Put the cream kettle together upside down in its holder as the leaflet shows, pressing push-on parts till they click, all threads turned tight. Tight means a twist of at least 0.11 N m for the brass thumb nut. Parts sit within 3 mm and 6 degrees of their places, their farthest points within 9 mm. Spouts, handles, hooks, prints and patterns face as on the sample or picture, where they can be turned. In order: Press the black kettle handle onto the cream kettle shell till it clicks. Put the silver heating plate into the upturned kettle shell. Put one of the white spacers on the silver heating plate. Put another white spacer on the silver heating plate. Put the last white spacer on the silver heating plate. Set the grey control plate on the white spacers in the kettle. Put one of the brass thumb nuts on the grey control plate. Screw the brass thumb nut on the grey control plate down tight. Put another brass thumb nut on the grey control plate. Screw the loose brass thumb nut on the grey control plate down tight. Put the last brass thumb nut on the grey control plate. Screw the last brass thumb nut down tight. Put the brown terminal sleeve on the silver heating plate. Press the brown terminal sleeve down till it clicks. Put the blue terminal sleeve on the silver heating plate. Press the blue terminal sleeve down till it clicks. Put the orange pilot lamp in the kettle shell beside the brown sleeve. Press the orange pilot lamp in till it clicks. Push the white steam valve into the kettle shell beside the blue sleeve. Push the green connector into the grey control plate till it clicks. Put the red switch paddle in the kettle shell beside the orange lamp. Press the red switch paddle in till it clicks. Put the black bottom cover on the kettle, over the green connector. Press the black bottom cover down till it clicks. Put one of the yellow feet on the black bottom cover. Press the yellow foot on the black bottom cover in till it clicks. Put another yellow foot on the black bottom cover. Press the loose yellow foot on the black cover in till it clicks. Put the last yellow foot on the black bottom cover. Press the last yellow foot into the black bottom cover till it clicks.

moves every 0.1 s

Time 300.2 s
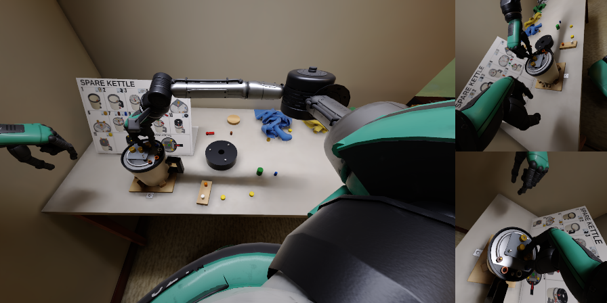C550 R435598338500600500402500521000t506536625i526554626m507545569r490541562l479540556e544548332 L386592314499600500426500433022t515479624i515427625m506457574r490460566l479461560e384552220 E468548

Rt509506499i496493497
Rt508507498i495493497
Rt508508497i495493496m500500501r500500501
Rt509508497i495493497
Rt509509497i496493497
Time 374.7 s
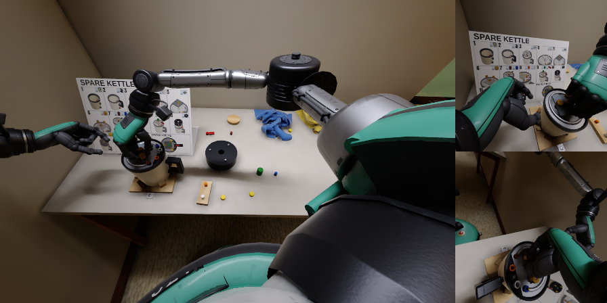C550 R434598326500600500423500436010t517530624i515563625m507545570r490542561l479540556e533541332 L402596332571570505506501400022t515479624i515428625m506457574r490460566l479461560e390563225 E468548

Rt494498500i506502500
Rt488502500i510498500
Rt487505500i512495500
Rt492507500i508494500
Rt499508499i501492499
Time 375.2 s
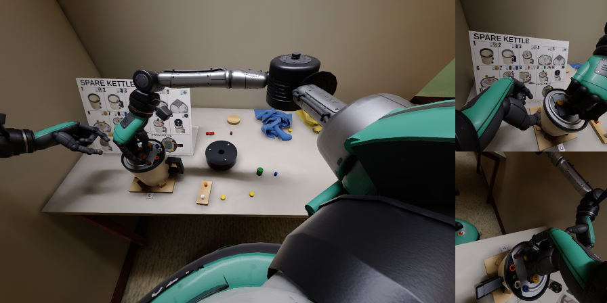C550 R434598326500600500423500436003t503534624i528559625m507545570r490542561l479540556e533541332 L402596332571570505506501400022t515479624i515428625m506457574r490460566l479461560e390563225 E468548

Rt506511498i496489497
Rt509511498i494488497
Rt509507499i495492498
Rt509506499i496493497
Rt509507498i496493496
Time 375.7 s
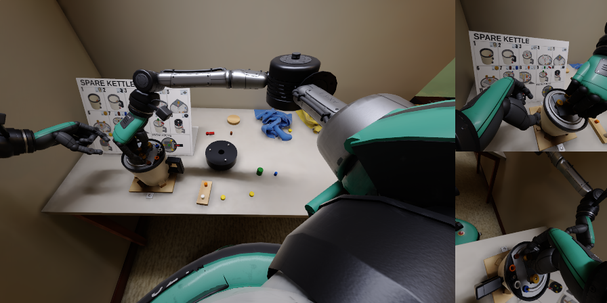C550 R434598326500600500423500436000t506536624i524556625m507545570r490542561l479540556e533541332 L402596332571570505506501400022t515479624i515428625m506457574r490460566l479461560e390563225 E468548

Rt510508497i496493496
Rt511508497i496492497
Ri496491497
Rt510510496i496490496
Rt509511496
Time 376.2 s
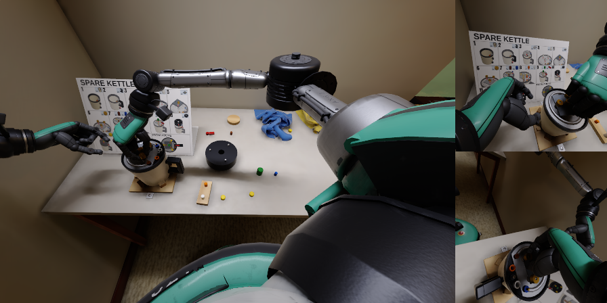C550 R434598326500600500423500436005t513533624i517560625m507545570r490542561l479540556e533541332 L402596332571570505506501400022t515479624i515428625m506457574r490460566l479461560e390563225 E468548

Rt508512496i499489496
Rt504499500i499502500
Rt502496500i499505500
Rt501496500
Rt496497500i503503500
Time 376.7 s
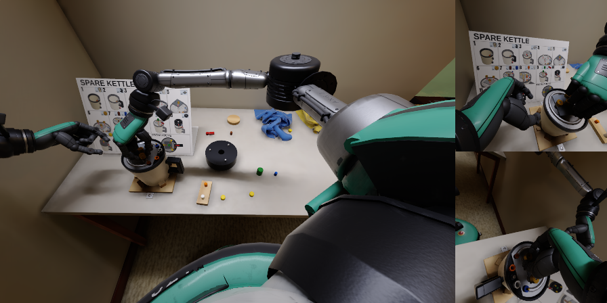C550 R434598326500600500423500436011t517529624i515564625m507545570r490542561l479540556e533541332 L402596332571570505506501400022t515479624i515428625m506457574r490460566l479461560e390563225 E468548

Rt490500500i508500500
Rt487504500i512496500
Rt489506500i511494500
Rt496508499i504493499
Rt504510499i497490498
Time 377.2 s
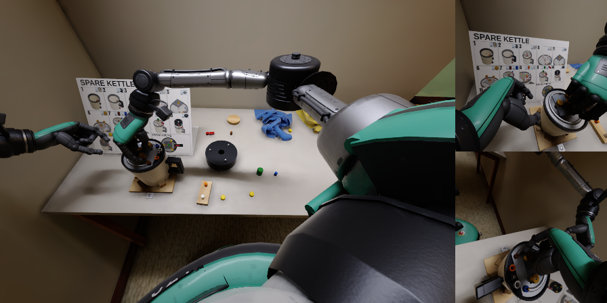C550 R434598326500600500423500436001t503535624i528558625m507545570r490542561l479540556e533541332 L402596332571570505506501400022t515479624i515428625m506457574r490460566l479461560e390563225 E468548

Rt509512498i494488497
Rt510507499i495492498
hold
Rt509507498i496493497
Rt509507498i496493497
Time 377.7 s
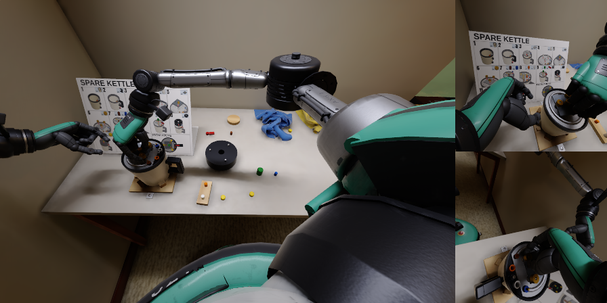C550 R434598326500600500423500436000t507536624i524557626m507545570r490542561l479540556e533541332 L402596332571570505506501400022t515479624i515428625m506457574r490460566l479461560e390563225 E468548

Rt510508497i496492496
Rt511509497i496492496
Ri496491496
Rt510511496i496490496
hold
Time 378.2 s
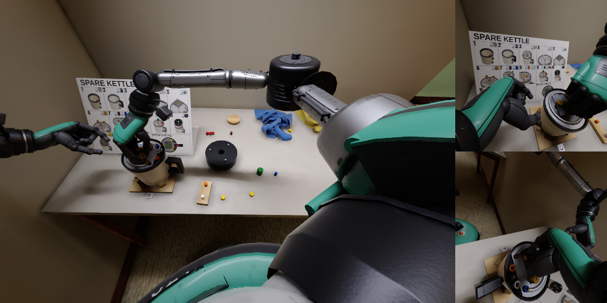C550 R434598326500600500423500436005t513533624i516560625m507545570r490542561l479540556e533541332 L402596332571570505506501400022t515479624i515428625m506457574r490460566l479461560e390563225 E468548

Rt505500499i498501500
Rt503497500i499503500
Rt502496500i499505500
Rt498497500i501503500
Rt492499500i506501500
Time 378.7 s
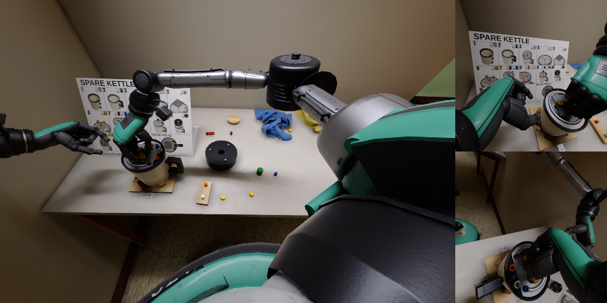C550 R434598326500600500423500436011t516529624i516564625m507545570r490542561l479540556e533541332 L402596332571570505506501400022t515479624i515428625m506457574r490460566l479461560e390563225 E468548

Rt487503500i511497500
Rt488506500i512495500
Rt494507500i507494500
Rt501509499i500492498
Rt507511498i495489497
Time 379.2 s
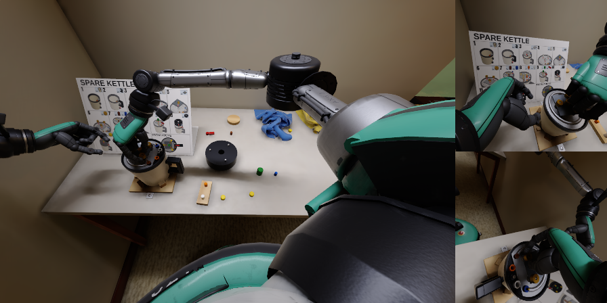C550 R434598326500600500423500436000t504537624i527556624m507545570r490542561l479540556e533541332 L402596332571570505506501400022t515479624i515428625m506457574r490460566l479461560e390563225 E468548

Rt508511498i494489497
R500500499t509507499i496493498
Rt509506499
Rt510507498i496493497
Rt510507498i495493497
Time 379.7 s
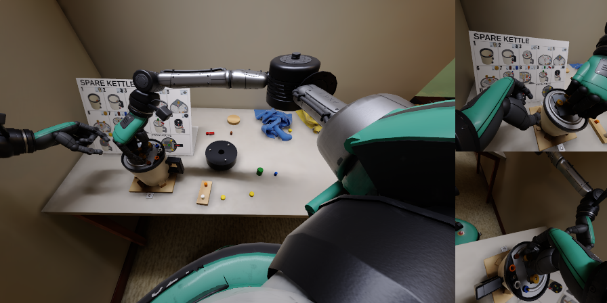C550 R434598326500600500423500436000t507536624i523557625m507545570r490542561l479540556e533541332 L402596332571570505506501400022t515479624i515428625m506457574r490460566l479461560e390563225 E468548

Rt511508497
Rt511510496i496492496
Rt511511496i497491496
hold
Ri499490497
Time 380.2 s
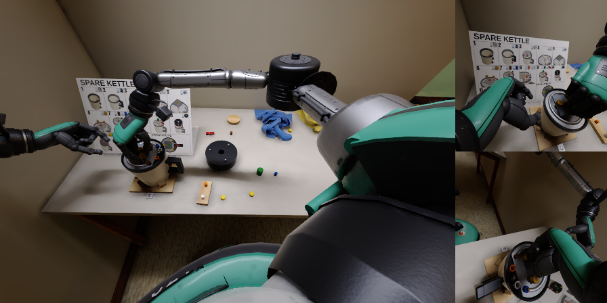C550 R434598326500600500423500436005t514533624i517559625m507545570r490542561l479540556e533541332 L402596332571570505506501400022t515479624i515428625m506457574r490460566l479461560e390563225 E468548

Rt504499500i498503500
Rt503496500i498505500
Rt501496500
Rt495498500i504503500
Rt490501500i510499500
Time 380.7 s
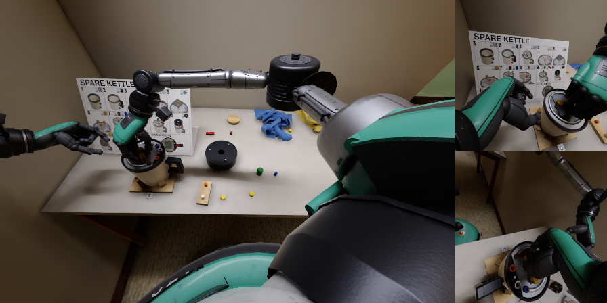C550 R434598326500600500423500436011t514529624i518564625m507545570r490542561l479540556e533541332 L402596332571570505506501400022t515479624i515428625m506457574r490460566l479461560e390563225 E468548

Rt487505500i512496500
Rt491507500i509494500
Rt497508499i502492499
Rt505510499i497490498
Rt508511498i494488497
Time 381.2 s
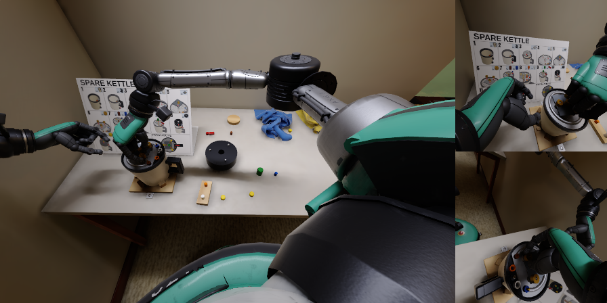C550 R434598326500600500423500436000t505537624i526555625m507545570r490542561l479540556e533541332 L402596332571570505506501400022t515479624i515428625m506457574r490460566l479461560e390563225 E468548

Rt510507499i496493498
Ri496493497
Rt509507498i496493497
Rt510507498i496493497
Rt510508497i495493497
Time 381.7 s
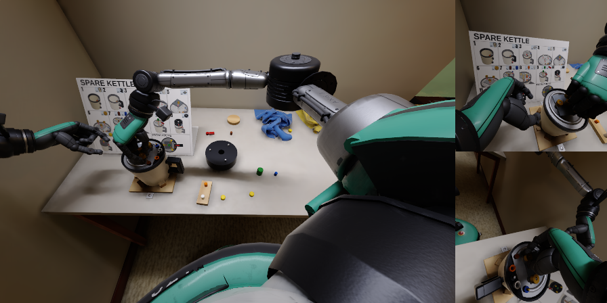C550 R434598326500600500423500436001t507535624i523557625m507545570r490542561l479540556e533541332 L402596332571570505506501400022t515479624i515428625m506457574r490460566l479461560e390563225 E468548

Rt511509496i496492496
Rt511510496i496491496
hold
hold
Rt503500500i498501500
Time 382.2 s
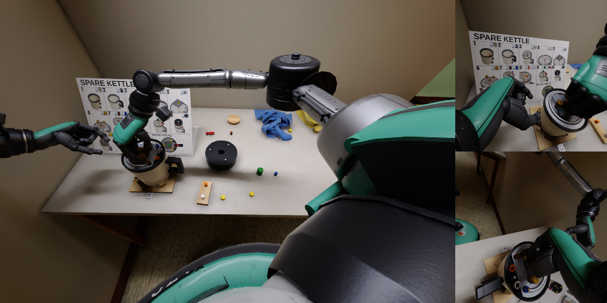C550 R434598326500600500423500436005t515532624i516559625m507545570r490542561l479540556e533541332 L402596332571570505506501400022t515479624i515428625m506457574r490460566l479461560e390563225 E468548

Rt503497500i499504500
Rt502496500i499505500
Rt498497500i502504500
Rt491500500i507501500
Rt487504500i511497500
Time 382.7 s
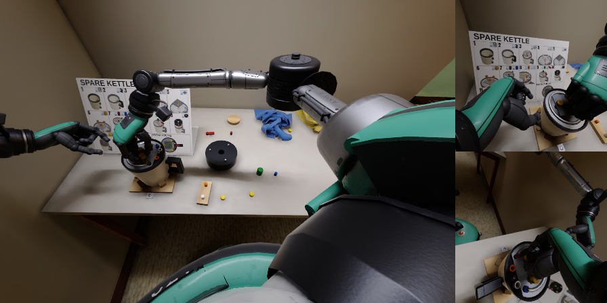C550 R434598326500600500423500436011t511529624i520564625m507545570r490542561l479540556e533541332 L402596332571570505506501400022t515479624i515428625m506457574r490460566l479461560e390563225 E468548

Rt488506500i511494500
Rt495507499i506493499
Rt503509499i499491498
Rt508511498i494489497
Rt510508499
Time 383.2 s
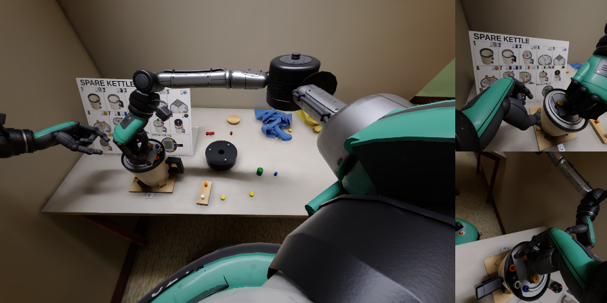C550 R434598326500600500423500436000t505537624i526556625m507545570r490542561l479540556e533541332 L402596332571570505506501400022t515479624i515428625m506457574r490460566l479461560e390563225 E468548

hold
Rt509507499i497493498
Rt509507498i496493497
Rt510508497i495493496
Rt510508497i495492496
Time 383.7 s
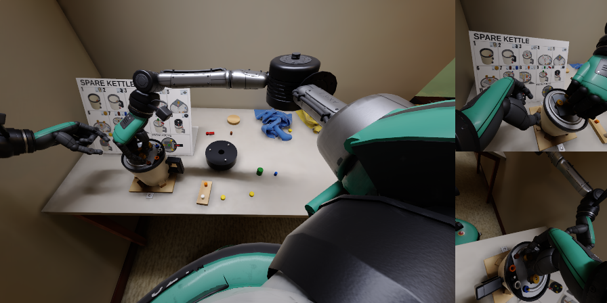C550 R434598326500600500423500436002t508535624i521558625m507545570r490542561l479540556e533541332 L402596332571570505506501400022t515479624i515428625m506457574r490460566l479461560e390563225 E468548

Rt511510497i496491497
Ri497490497
Rt509512496
Rt505500500i498501500
Rt504498499i499503500
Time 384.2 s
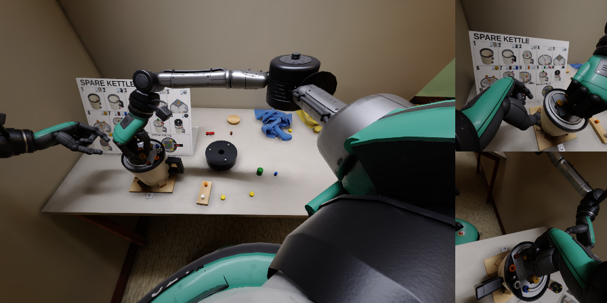C550 R434598326500600500423500436006t516532624i516561626m507545570r490542561l479540556e533541332 L402596332571570505506501400022t515479624i515428625m506457574r490460566l479461560e390563225 E468548

Rt503496499i499505499
Rt499497499i500504499
Rt493498500i505502500
Rt488502500i510498500
Rt487505500i512494500
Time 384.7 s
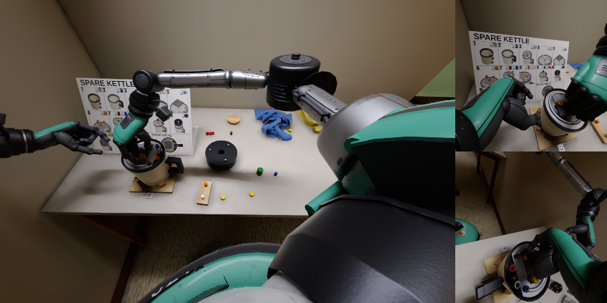C550 R434598326500600500423500436010t508530624i523563625m507545570r490542561l479540556e533541332 L402596332571570505506501400022t515479624i515428625m506457574r490460566l479461560e390563225 E468548

Rt492507500i508493500
Rt499508500i501492499
Rt506511499i495490498
Rt509511498i494489497
R500500500t510507499i496493498
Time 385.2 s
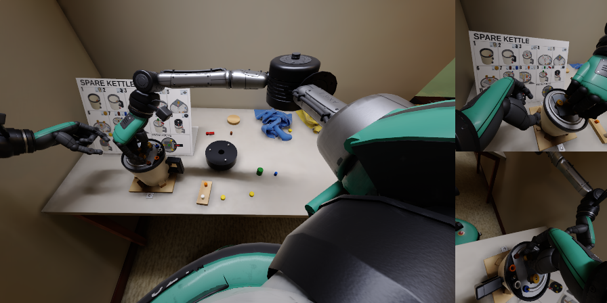C550 R434598326500600500423500436000t505537624i525556625m507545570r490542561l479540556e533541332 L402596332571570505506501400022t515479624i515428625m506457574r490460566l479461560e390563225 E468548

hold
Rt509507498i496493497
Rt510507497
Rt510508497i495492496
Rt511509497i496492496
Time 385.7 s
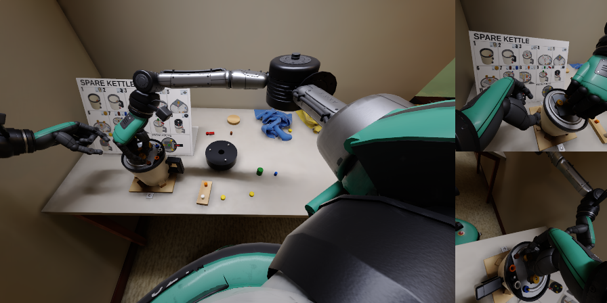C550 R434598326500600500423500436003t509534624i521558625m507545570r490542561l479540556e533541332 L402596332571570505506501400022t515479624i515428625m506457574r490460566l479461560e390563225 E468548

Ri496491496
Rt510511496i497490496
hold
Rt504499499i498502500
Rt503496499i499505500
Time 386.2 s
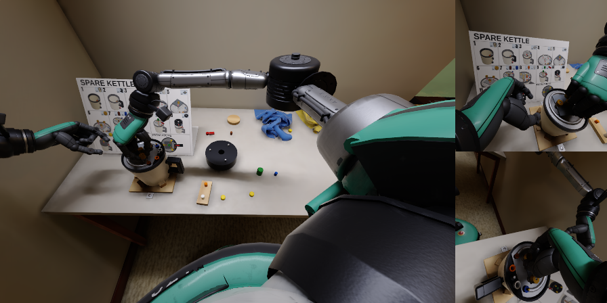C550 R434598326500600500423500436007t516532624i515561625m507545570r490542561l479540556e533541332 L402596332571570505506501400022t515479624i515428625m506457574r490460566l479461560e390563225 E468548

Rt501496500
Rt496497500i503503500
Rt490500500i509500500
Rt487504500i512496500
Rt489506500i510494500
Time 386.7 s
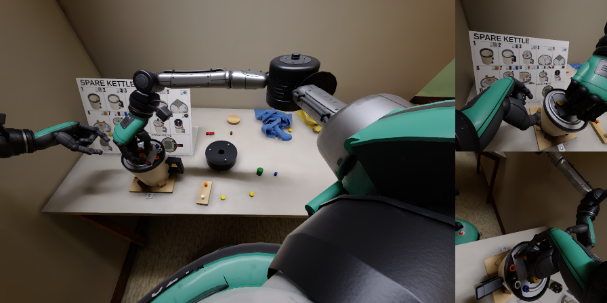C550 R434598326500600500423500436008t506531624i526562625m507545570r490542561l479540556e533541332 L402596332571570505506501400022t515479624i515428625m506457574r490460566l479461560e390563225 E468548

Rt496508500i504493499
Rt504510499i498491498
Rt508512498i494489497
Rt510507499
Ri496493498
